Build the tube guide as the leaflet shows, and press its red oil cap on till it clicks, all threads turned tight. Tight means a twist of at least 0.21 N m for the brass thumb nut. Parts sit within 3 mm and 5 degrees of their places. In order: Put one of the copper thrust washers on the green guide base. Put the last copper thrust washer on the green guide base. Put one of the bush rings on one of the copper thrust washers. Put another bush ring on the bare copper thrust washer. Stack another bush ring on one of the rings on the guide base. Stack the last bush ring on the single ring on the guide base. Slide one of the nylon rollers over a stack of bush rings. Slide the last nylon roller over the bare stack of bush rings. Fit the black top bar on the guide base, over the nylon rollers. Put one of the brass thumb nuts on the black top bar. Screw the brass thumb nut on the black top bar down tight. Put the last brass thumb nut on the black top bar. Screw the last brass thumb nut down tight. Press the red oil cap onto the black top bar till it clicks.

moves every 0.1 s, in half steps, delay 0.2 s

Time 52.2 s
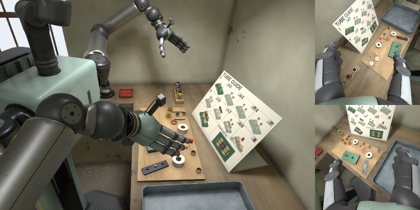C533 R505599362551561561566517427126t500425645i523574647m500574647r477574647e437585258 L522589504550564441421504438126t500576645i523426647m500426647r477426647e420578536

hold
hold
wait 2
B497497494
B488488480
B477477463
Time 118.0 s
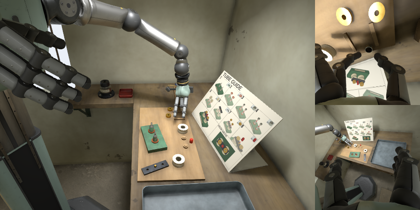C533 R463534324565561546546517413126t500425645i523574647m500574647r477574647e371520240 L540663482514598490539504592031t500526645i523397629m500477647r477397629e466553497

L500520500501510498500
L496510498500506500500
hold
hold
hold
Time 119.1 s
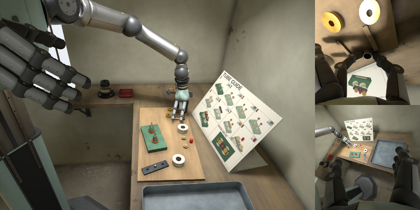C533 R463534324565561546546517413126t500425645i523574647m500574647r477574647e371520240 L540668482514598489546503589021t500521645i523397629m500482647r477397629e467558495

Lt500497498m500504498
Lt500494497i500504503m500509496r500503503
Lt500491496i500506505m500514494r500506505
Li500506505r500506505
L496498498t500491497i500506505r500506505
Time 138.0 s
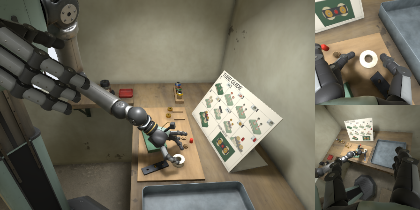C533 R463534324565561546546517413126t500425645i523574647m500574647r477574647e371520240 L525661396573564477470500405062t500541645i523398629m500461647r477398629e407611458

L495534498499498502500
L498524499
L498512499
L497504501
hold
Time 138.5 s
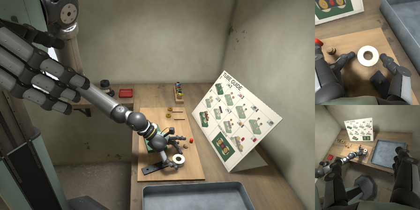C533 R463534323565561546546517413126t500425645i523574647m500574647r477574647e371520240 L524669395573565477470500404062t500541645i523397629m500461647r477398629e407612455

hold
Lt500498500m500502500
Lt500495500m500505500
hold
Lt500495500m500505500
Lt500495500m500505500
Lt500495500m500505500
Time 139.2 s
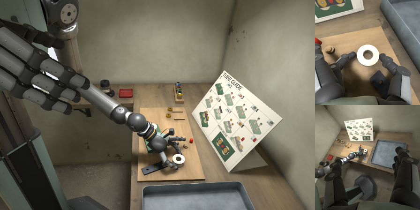C533 R463534323565561546546517413126t500425645i523574647m500574647r477574647e371520240 L524669395573565477470500404054t500537645i523397629m500465647r477398629e407612455

Lt500495500m500506500
Lt500495500m500506500
Lt500495500m500506500
Lt500497499i500501501m500505498
Lt500493498i500504504m500511496r500503502
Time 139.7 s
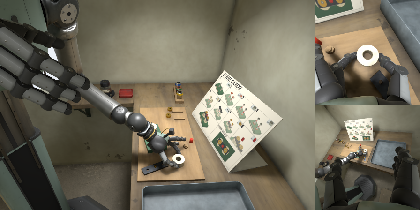C533 R463534323565561546546517413126t500425645i523574647m500574647r477574647e371520240 L524669395573565477470500404043t500532645i523397629m500471647r477398629e407612455

Lt500489497i500506505m500517494r500506505
L499498502i500506505r500507505
L499490502t500489497i500506505m500516496r500506505
L499480502i500506505r500506505
L499462502498504499500i500507505r500507505
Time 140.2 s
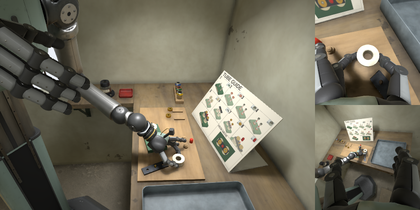C533 R463534324565561546546517413126t500425645i523574647m500574647r477574647e371520240 L524668395573565478470500404040t500531645i523404634m500473646r477403634e407612455

L498444504498508499500r500507505e504490530
L492426512500520500500r500507504
L483418523501534498500i500505503r500507504
L466434546499544497500i500505503r500506504
L449460564498550499500i500505503r500507504
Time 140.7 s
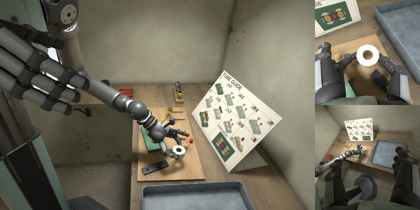C533 R463534323565561546546517413126t500425645i523574647m500574647r477574647e371520240 L523652397569564467457500410040t500530644i523411640m500472646r477413641e408607467

L438482573499552502500
L435494574499550502500i500503501r500502501e507412604
L436500572500546500500r500501500
L441502567500540500500i500503501r500501500
L454504554500528500500i500504502
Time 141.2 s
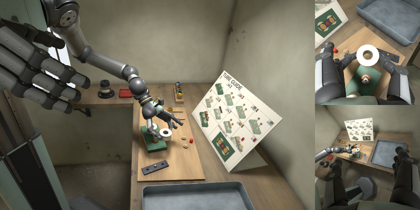C533 R463534324565561546546517413126t500425645i523574647m500574647r477574647e371520240 L507647415548564440422501437040t500530644i523417643m500472646r477419644e408586495

L468506536498516499500i500504502r500502501
L483506519
L493500506500502500500
hold
hold
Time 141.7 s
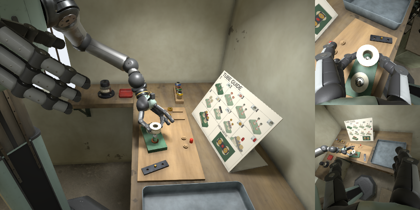C533 R463534324565561546546517413126t500425645i523574647m500574647r477574647e371520240 L500648423539564434414500449040t500530644i523421645m500472646r477421645e406579500

hold
hold
hold
L496500498
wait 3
L498502499503500499500
L498508499504500500500
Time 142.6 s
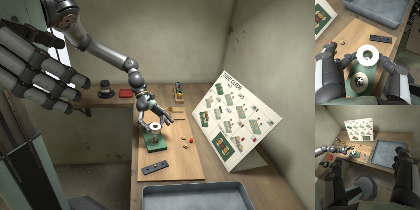C533 R463534324565561546546517413126t500425645i523574647m500574647r477574647e371520240 L499649423539564434414500449040t500530644i523422645m500472646r477421645e406579500

L498520499
L498530499
L498528499
L497520501
L497516501
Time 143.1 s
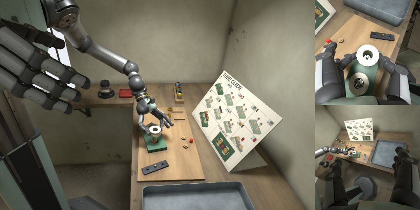C533 R463534324565561546546517413126t500425645i523574647m500574647r477574647e371520240 L500654423539565435414501449040t500530644i523422645m500472646r477421645e407581499

L498512499
L498518499
L497524501
L499524502
L498520499
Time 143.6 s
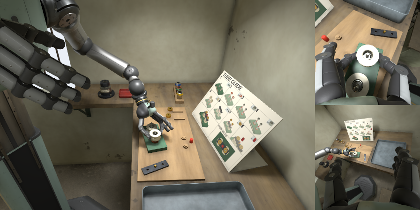C533 R463534324565561546546517413126t500425645i523574647m500574647r477574647e371520240 L499660423539565435414501449040t500530644i523422645m500472646r477421645e407583497

L498512499
hold
hold
hold
L497498501t500492498m500512497r500501500
L497496501t500497499m500504499
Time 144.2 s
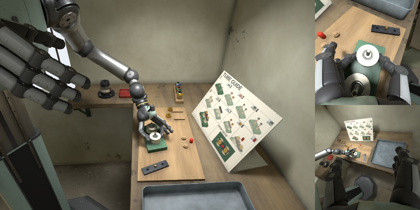C533 R463534324565561546546517413126t500425645i523574647m500574647r477574647e371520240 L500663423539565435414501449040t500530644i523422645m500472646r477421645e408585496

Lt500501500m500499500r500499500
L497494501r500499500
Lt500501500
L498492499t500501500m500499500
L500476496501504498500t500503500m500497500
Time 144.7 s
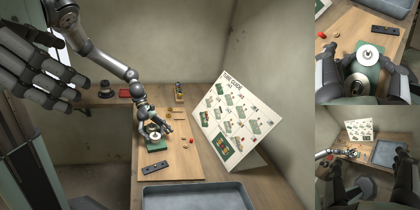C533 R463534324565561546546517413126t500425645i523574647m500574647r477574647e371520240 L499662423539565435414501449044t500532644i523422645m500470646r477421645e408584496

L500458491503510499500t500508500i500492496m500492500r500492496
L501458487505532502500t500510500i500486492m500491500r500487492
L502468486509554504500i500481488m500492500r500486492e618452536
L506476487512564503500t500503500i500487491m500497500r500488492
L506480487514564504500i500489491r500488491
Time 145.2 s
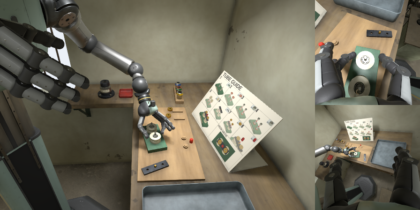C533 R463534324565561546546517413126t500425645i523574647m500574647r477574647e371520240 L499654420523568431405502470060t500540645i523410639m500462646r477411639e421578502

L503480488513562501500i500493494m500501500r500494495
L501482489512558499500
L499482488512556499500r500496497
L500484487512554499500e587502454
L502486486511554496500i500499499r500496496e576516444
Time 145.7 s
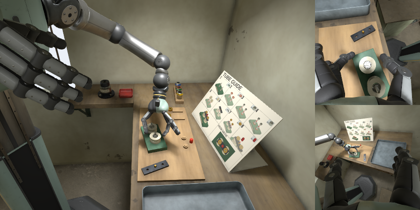C533 R463534324565561546546517413126t500425645i523574647m500574647r477574647e371520240 L500650417484576437404501526061t500540644i523399630m500461646r477403634e453567499

L501486483510556493500r500497497e572518438
L502484481510556493500e573506437
L500486480508552493500r500498498e576482445
L499486482508548493500e574460453
L499486484508548493500e570452453
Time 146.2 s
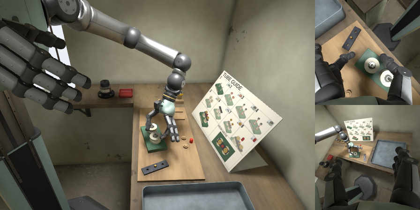C533 R463534324565561546546517413126t500425645i523574647m500574647r477574647e371520240 L500647414461582459429501570061t500540644i523398629m500461646r477398630e473567485

L499486482506550492500e565452448
L499488482504550491500e560454446
L499484478505552489500e556454440
L497480472505552489500e551456437
L497484479503538493500e535468452
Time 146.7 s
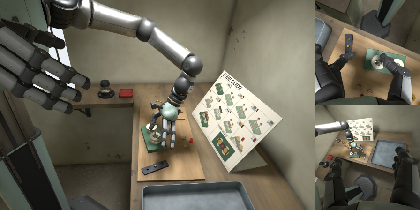C533 R463534324565561546546517413126t500425645i523574647m500574647r477574647e371520240 L501644410454587483468502595061t500540644i523398629m500461646r477398629e489554472

hold
L497496501
hold
hold
hold
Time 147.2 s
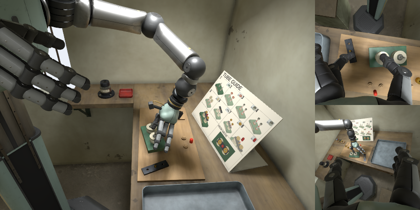C533 R463534324565561546546517413126t500425645i523574647m500574647r477574647e371520240 L501642407455589492484501599061t500540644i523398629m500461646r477398629e494550467

Lt500500501
Lt500507503m500493502
Lt500519504m500481503
Lt500529501m500470501
Lt500528499m500471499
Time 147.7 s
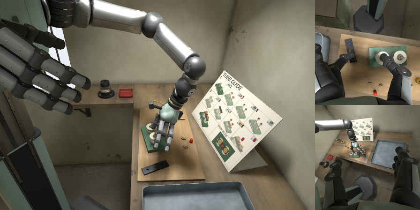C533 R463534324565561546546517413126t500425645i523574647m500574647r477574647e371520240 L501642407455589492484501599073t500546647i523398629m500455648r477398629e494550467

Lm500481497
Lt500512497
hold
hold
L497502488500512496500t500499499m500502500
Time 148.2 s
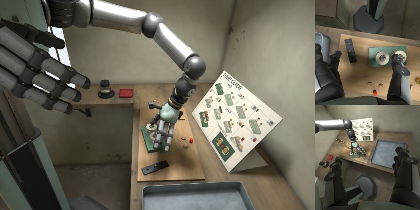C533 R463534324565561546546517413126t500425645i523574647m500574647r477574647e371520240 L501642407455589492484501599126t500574646i523398629m500427647r477398629e494550467

L498506475501526494500t500495499m500506500e523492454
L496508470500542491500t500492500m500509500e533476438
L497512472499556488500t500490500m500510500e534468430
L497514479500562487500t500490500m500511500e530462430
L498512481498560486500t500491500m500511500e525460435
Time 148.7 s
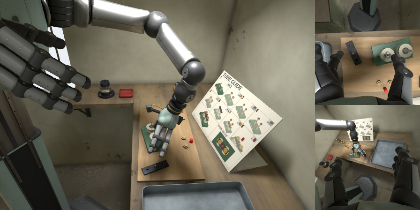C533 R463534324565561546546517413126t500425645i523574647m500574647r477574647e371520240 L501644402460591504514501599114t500567645i523398629m500435647r477398629e499546456

L494512484495560487500t500493500m500511500e521460439
L495512487494562489500t500494500m500511500e512472449
L497512488492562490500t500494499m500511499e508488464
L495514487491560491500t500493499m500511495e505496469
L494514489491560491500t500492500m500512491
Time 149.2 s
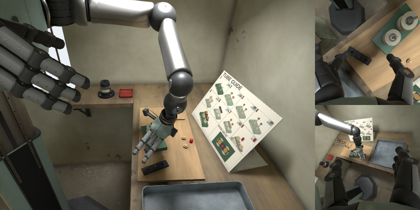C533 R463534324565561546546517413126t500425645i523574647m500574647r477574647e371520240 L501648397478596519566501575088t500557646i523398629m500451647r477398629e503537442

L496510485489562491500t500492500m500511487
L496514489490562493500t500491498m500511488e500508496
L497512488489560495500t500491495m500510492
L496514489486560496500t500491491m500510496
L499512488486560498500t500491489m500510499
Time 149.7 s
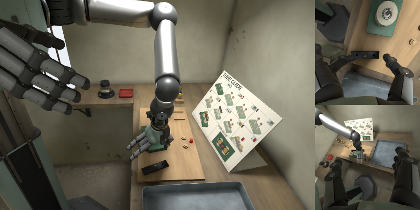C533 R463534323565561546546517413126t500425645i523574647m500574647r477574647e371520240 L501652394495598518597501526058t500546644i523398629m500469632r477398629e504538440

L498514490487562499500t500490488m500510500
L499516488487562500500t500490491m500505500
L499518488488562503500t500491495m500505500e500496504
L498520490488560503500t500493498e498502508
L499522488489554504500t500494500e495522515
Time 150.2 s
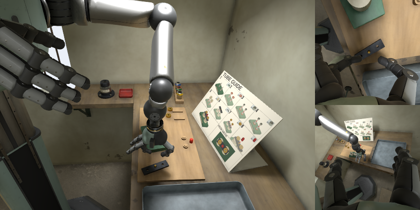C533 R463534324565561546546517413126t500425645i523574647m500574647r477574647e371520240 L501657390501600506595501469032t500531629i523398629m500480631r477398629e503538442

L499524493492542503500t500493501
L499516497495524502500t500494500
Lt500495500
Lt500496500
Lt500500499m500502499
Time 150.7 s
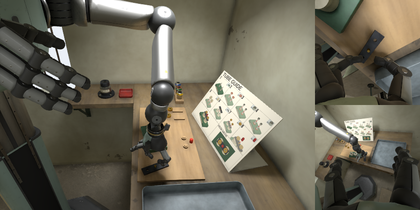C533 R463534324565561546546517413126t500425645i523574647m500574647r477574647e371520240 L501662388500600500580500441022t500523629i523398629m500483631r477398629e503541444

L497500501t500499500m500501500
L499514502t500500499
L502530501t500496498i500501501m500506497r500503503
L502536501t500497500i500500501m500499500r500499500
L500534500
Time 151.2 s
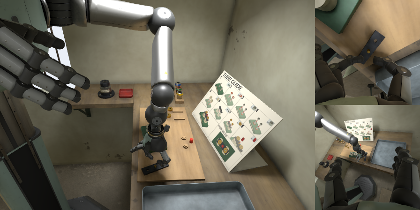C533 R463534324565561546546517413126t500425645i523574647m500574647r477574647e371520240 L501665388500600500581500441019t500521628i523398629m500484630r477398629e502543443

L497528501i500499500r500499499
L498518499
L497508501r500499499
hold
Lr500497497
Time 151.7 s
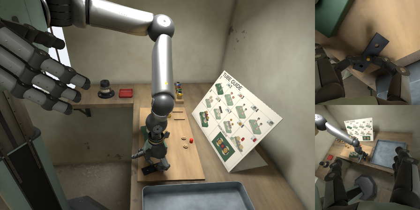C533 R463534324565561546546517413126t500425645i523574647m500574647r477574647e371520240 L501672388500600500581500441017t500518629i523398630m500483630r477399631e502547441

L499500502
hold
Lt500501501m500500501
L501500503
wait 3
Lt500497500m500503500r500498498
Lt500495500m500505500
hold
Lt500496500m500505500
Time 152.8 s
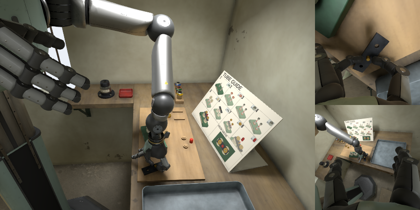C533 R463534324565561546546517413126t500425645i523574647m500574647r477574647e371520240 L502672388500600500581500441014t500517629i523398630m500485630r477400631e502547441

Lt500497500m500504500
Lt500497500m500502500
Lt500500499i500500499m500503498r500498498
Lt500497498i500503502m500507496r500501501
Lt500495496i500506505m500511493r500504503
Li500506505m500510494r500506505
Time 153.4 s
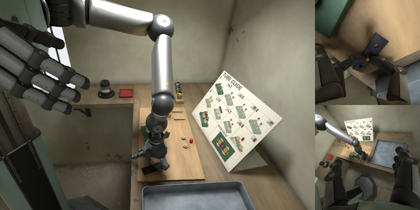C533 R463534324565561546546517413126t500425645i523574647m500574647r477574647e371520240 L502672388500600500581500441006t500513628i523401632m500489630r477401632e502547441

Lt500494497i500505504m500511495r500507505
Li500504503r500507505
hold
Li500503502r500506504
hold
L500494500
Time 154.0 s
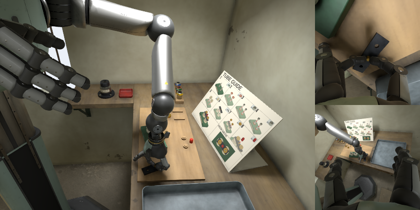C533 R463534324565561546546517413126t500425645i523574647m500574647r477574647e371520240 L502672388500600500581500441004t500513628i523409638m500491630r477410639e502547441

L500484500
L497466501500494500500t500493496i500502501m500512493r500502501
L497442501500486500500
L498422505500470500500t500492496i500502501
L497410516500450500500i500504502r500502501
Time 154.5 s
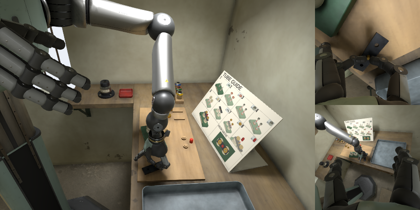C533 R463534323565561546546517413126t500425645i523574647m500574647r477574647e371520240 L502667388500600500582500443004t500513628i523411640m500491630r477415642e502544444

L494422537500438500500e491464553
L494448557502436501500i500504502e485476561
L493470569502434501500i500504502r500502501e478488567
L492486575500434500500e472494571
L492498575500434500500i500504502
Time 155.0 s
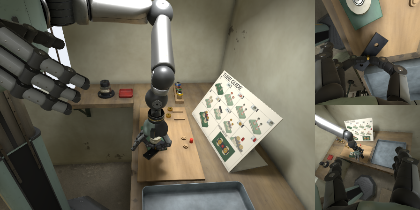C533 R463534324565561546546517413126t500425645i523574647m500574647r477574647e371520240 L501649397500600500600500490004t500513629i523416642m500491631r477417643e499536460

L491500577500434500500
L489498581500436500500
L489498587500436500500
L490500579502446501500t500492495i500502501r500501500
L492504565502464501500
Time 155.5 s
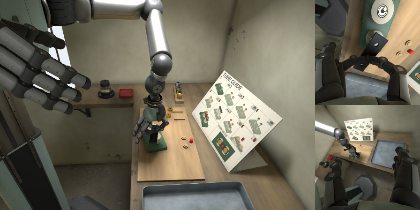C533 R463534324565561546546517413126t500425645i523574647m500574647r477574647e371520240 L499648418500600500587500550004t500513629i523420644m500491631r477418644e487536482

L495502540500480500500
L497500516r500503501
hold
hold
hold
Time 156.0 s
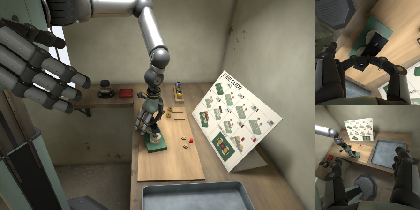C533 R463534324565561546546517413126t500425645i523574647m500574647r477574647e371520240 L498649431500600500572500570004t500513629i523421645m500491631r477420644e481536489

L498500499500502500500
L501506498
L499510497500502500500
L499512497
L498510499
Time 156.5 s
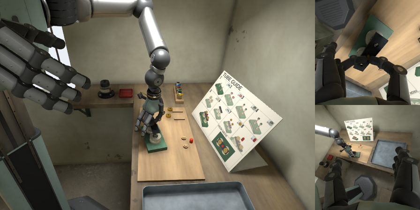C533 R463534324565561546546517413126t500425645i523574647m500574647r477574647e371520240 L498650430499600500572500569004t500513629i523421645m500491631r477422645e482536488

L498508499
L498512499
L496516500
L496516500
L498514499
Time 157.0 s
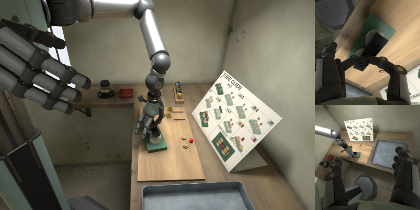C533 R463534324565561546546517413126t500425645i523574647m500574647r477574647e371520240 L498655430499600500573500569004t500513629i523421645m500491631r477422645e483538486

L498508499
hold
hold
Lt500494497m500509495
Lt500498499m500503498
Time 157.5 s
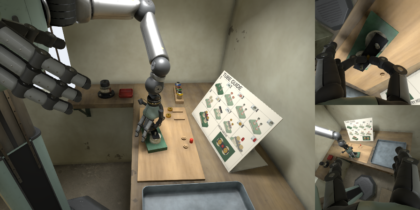C533 R463534324565561546546517413126t500425645i523574647m500574647r477574647e371520240 L498657430499600500573500569004t500513629i523421645m500491631r477422645e483539486

L498496499t500501500m500499500
L498494499
Lt500502500
L498492504t500503500i500494497m500496500r500494497
L502476510t500506500i500486492m500493500r500487493
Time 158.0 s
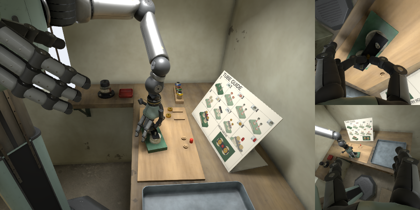C533 R463534324565561546546517413126t500425645i523574647m500574647r477574647e371520240 L498657430500600500573500569005t500513629i523421645m500491631r477422645e483538486

L506460520t500508500m500490500r500486492
L520460549500504500500t500511501i500487491m500489500r500487491
L531470576500508500500t500512501i500488491m500488500r500488491
L537484592500510500500i500490492m500491500r500491493
L541494593499512497500i500493494r500494496
